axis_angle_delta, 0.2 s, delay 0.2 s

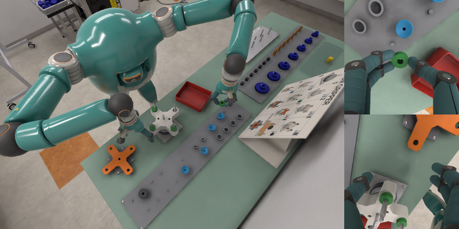R 419 -140 102, 0 1 -100, -82 -57 0, 98, tips 0 -58 146, 12 57 147, -12 57 147. L 489 258 76, 1 0 -100, -56 -83 -1, 20, tips 0 18 145, 12 -19 146, -12 -19 146. Base. Camera 745 -158 756, -43 25 -87, 57 82 -5

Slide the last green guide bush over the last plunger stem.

right position: 0.1 -8.5 -3.2; rotation: 0.01 0.00 1.00 12.6; gripper: 9.9; thumb: 0.0 -0.1 0.0; index: 0.0 0.1 0.0; middle: 0.0 0.1 0.0
left position: -4.0 -7.8 4.1; rotation: 0.03 0.01 -1.00 12.3; gripper: 0.5; thumb: 0.0 -0.6 -0.2; index: 0.0 0.5 -0.1; middle: 0.0 0.6 -0.2
base: 0.0 0.0 0.0
